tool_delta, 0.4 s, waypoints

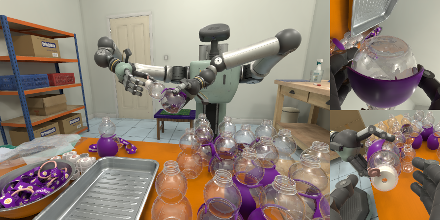R -73 64 670, 81 47 -34, -46 16 -87, 87, tips 0 -53 145, 23 49 146, 0 52 147, -23 50 146. L 26 122 632, -71 32 -63, 23 -74 -63, 87, tips 0 53 144, 23 -47 146, 0 -51 147, -23 -46 146. Camera 1061, -1 25 97, 100 2 0

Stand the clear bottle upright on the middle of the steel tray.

R502510516500500500496t500500500i500500500m500498500r500500500 L492480519494489461485t500472499i500519498m500518499r500518498
